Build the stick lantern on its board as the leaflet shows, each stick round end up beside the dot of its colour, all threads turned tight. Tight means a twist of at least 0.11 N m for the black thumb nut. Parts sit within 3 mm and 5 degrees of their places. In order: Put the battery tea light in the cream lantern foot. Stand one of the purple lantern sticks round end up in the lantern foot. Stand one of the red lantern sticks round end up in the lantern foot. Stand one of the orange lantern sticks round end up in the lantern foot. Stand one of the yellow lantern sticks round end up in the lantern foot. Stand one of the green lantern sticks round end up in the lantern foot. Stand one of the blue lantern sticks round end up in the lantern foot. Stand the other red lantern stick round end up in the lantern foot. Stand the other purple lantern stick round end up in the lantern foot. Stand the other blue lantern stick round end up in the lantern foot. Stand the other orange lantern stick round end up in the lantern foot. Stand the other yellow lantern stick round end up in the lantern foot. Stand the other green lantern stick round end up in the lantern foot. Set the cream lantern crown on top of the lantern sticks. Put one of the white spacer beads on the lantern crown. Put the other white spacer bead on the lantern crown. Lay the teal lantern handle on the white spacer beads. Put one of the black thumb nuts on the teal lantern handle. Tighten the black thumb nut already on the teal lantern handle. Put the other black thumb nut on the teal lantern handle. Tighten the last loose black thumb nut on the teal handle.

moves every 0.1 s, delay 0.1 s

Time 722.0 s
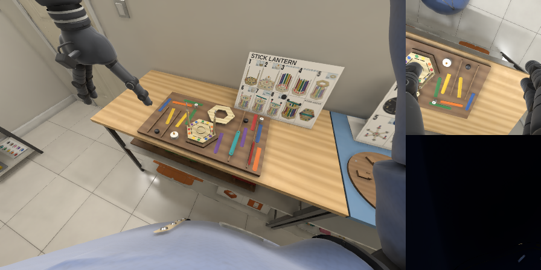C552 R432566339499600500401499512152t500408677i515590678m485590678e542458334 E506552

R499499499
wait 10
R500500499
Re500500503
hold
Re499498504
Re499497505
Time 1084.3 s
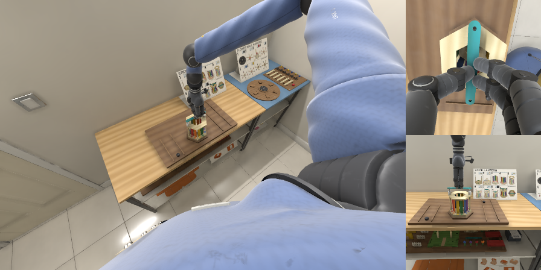C555 R486663403498600500557501418000t500490676i515509678m485509678e581522389 E480555

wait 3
R499499499
R500500499
R500502499
R500504499
R499504499
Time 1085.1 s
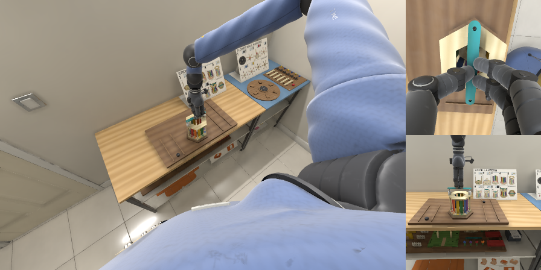C555 R486663403498600500557501418000t500490676i515509678m485509678e581522389 E480555

R499504499
R499504499
R499504498
R500504498
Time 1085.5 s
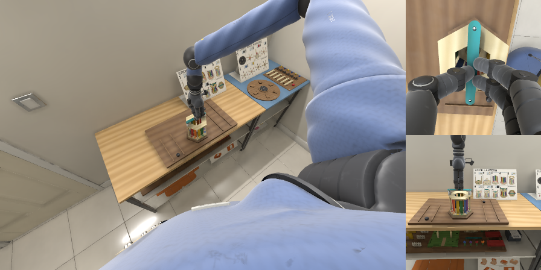C555 R486666403498600500557501418000t500490676i515509678m485509678e580524389 E480555

R500505499
R499504499
hold
R500499499
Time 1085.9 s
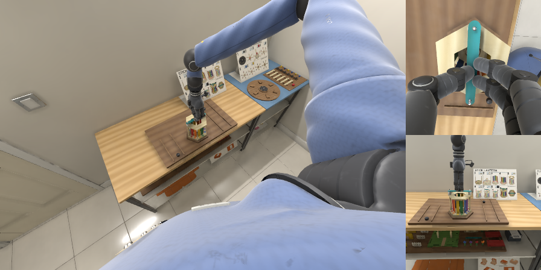C555 R486668404498600500557501418000t500490676i515509677m485509678e580526390 E480555

hold
hold
R499499498
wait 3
Rt500507497i500495498m500495498
Rt500501499i500499499m500499499
Rt500495500i500504500m500504500
Rt500493501i500506501m500506501
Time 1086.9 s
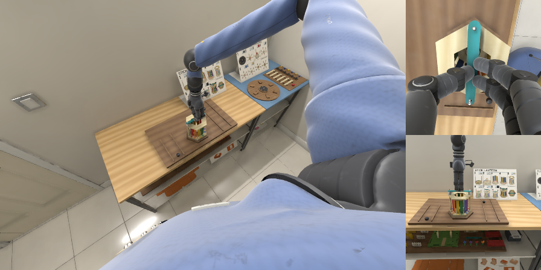C555 R486668403498600500557501418000t500490676i515509677m485509678e580526390 E480555

Rt500492501i500507501m500506501
Ri500504501
R499494499t500496501
R499486499t500500501
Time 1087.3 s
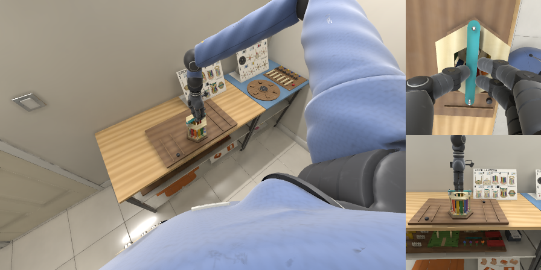C555 R486668403498600500557501418010t500483676i515515678m485515678e580526390 E480555

R493481489t500501500
R481482472
R470487458e475495504
R464493450501500499500e465499506
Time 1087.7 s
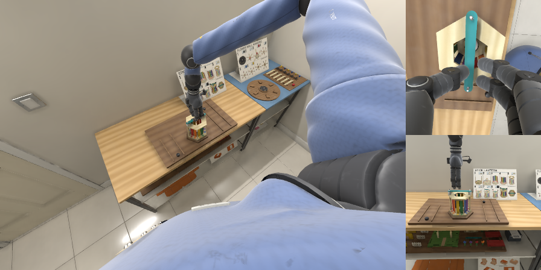C555 R483662398498600500557502418010t500482677i515516678m485515678e578522389 E480555

R462501447t500492500i500508500m500509500e458503506
R463508447t500491500i500509500m500510500e455509506
R466519451e455518506
R471532457499500500500m500504500
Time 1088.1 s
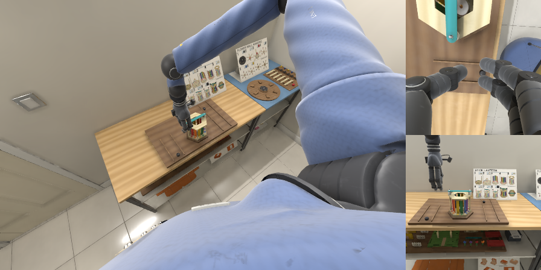C555 R467662376499600502557502418021t500477677i515521678m485521678e560522392 E480555

R477545465
R483554475
R489556484e476544502
R494553491
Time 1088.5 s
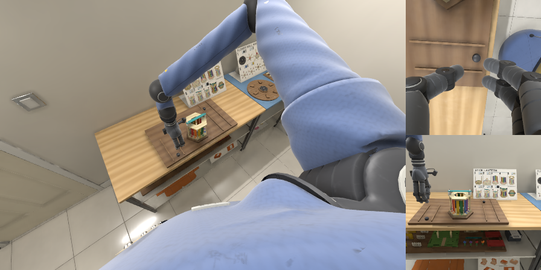C555 R457681361499600501557501418028t500474677i515525678m485525678e542538395 E480555

R497543495
R500532497501500500500
R501518500
R500506500
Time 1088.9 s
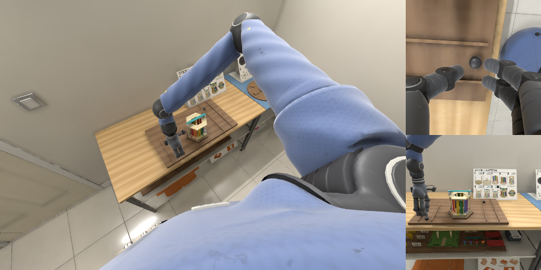C555 R455701359500600500557501418028t500474677i515525678m485525678e536553394 E480555

hold
hold
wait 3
R500500500
hold
